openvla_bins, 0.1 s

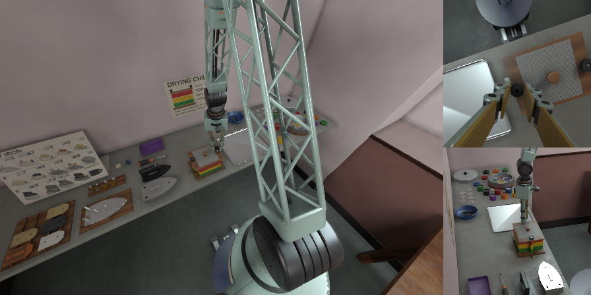R -29 -7 919, 0 66 75, -100 1 -1, 29. Base. Head -28 49. Camera 839, 0 -66 -75

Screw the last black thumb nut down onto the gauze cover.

128 129 129 128 128 128 29 128 128 128 128 128
